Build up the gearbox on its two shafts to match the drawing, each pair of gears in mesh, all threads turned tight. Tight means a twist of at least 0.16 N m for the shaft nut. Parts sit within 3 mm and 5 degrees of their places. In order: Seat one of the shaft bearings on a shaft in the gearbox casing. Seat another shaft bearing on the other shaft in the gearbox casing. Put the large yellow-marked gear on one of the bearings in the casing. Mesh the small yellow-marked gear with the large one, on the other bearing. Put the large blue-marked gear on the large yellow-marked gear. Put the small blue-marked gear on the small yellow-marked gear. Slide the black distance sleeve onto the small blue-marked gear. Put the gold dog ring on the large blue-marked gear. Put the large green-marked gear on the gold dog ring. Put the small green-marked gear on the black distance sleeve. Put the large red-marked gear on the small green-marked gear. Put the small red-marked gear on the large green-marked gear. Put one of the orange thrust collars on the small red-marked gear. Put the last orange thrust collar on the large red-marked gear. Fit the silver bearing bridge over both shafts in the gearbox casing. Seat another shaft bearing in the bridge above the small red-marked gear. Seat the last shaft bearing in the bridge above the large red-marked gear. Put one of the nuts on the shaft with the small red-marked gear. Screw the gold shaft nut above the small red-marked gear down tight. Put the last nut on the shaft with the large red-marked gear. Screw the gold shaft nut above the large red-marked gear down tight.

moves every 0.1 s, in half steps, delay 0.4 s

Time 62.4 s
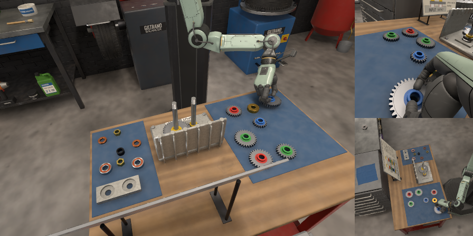C545 R601660437531591474433502426014t522533630i523577631m508554576r486552567e518607501

R419444466498490500500
R419446464498488500500
R417446464498488500500
R415448464498490500500
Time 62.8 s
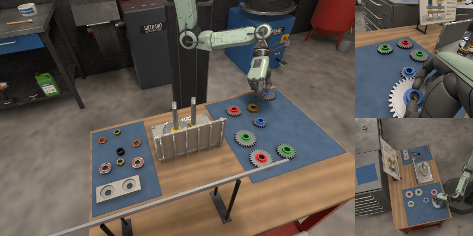C545 R585645431533591477438502421013t522533630i526577631m508554576r486552567e503609504

R415450464498490500500
R417452466498490502500
R419454466498490502500
R423458465498492500500
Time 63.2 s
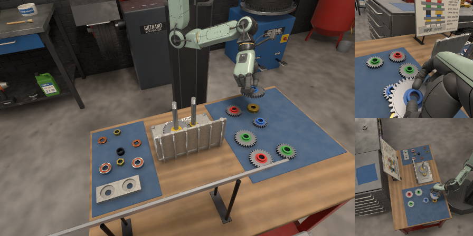C545 R567633423536591480446502416013t522533630i526577631m508554576r486552567e492610510

R424462467498492500500
R426464468498490500500
R428466470498492500500
R428470470498492502500t504517491i501482490
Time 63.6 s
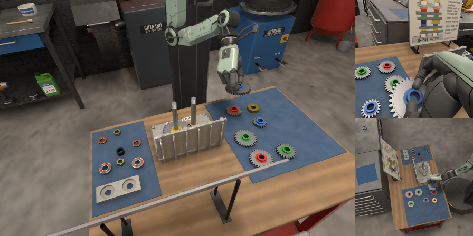C545 R549623415537591483454502411013t522533630i526577631m508554576r486552567e490609515

R426472468500492502500
R426474468500492500500
R424478467498492500500
R422480467498492502500
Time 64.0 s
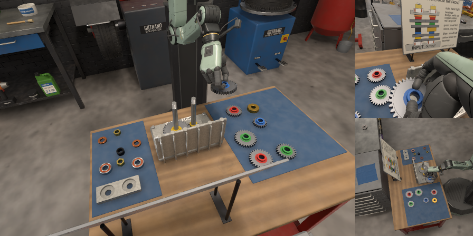C545 R533616408539591485460502408013t522533630i526577631m508554576r486552567e494609515

R417484466500492502500
R413488463500490502500
R408496462500490500500
R408502462498490500500
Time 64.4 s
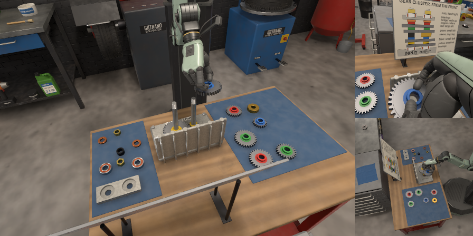C545 R518612402540591487466502406014t524533630i524577631m508554576r486552567e496610510

R422508469498492502500
R445512479500496502500
R471510490
R491502498
